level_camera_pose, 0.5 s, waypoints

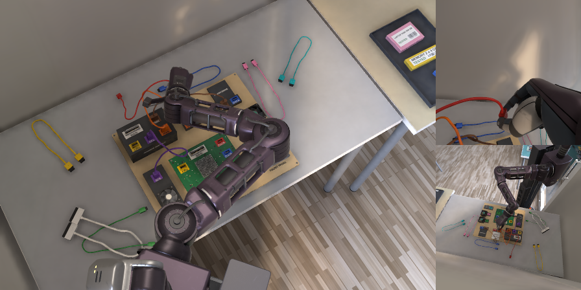R -80 1349 783, -11 93 35, 16 -33 93, 5, tips 13 27 104, 13 52 105, 5 38 53, -9 36 47, -19 35 43. Base. Camera 1583, 3 92 40, 100 -3 0
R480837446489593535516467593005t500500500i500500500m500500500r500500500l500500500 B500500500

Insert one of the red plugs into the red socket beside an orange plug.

R495841444473587542564484575000t501507498i501493498r500499500
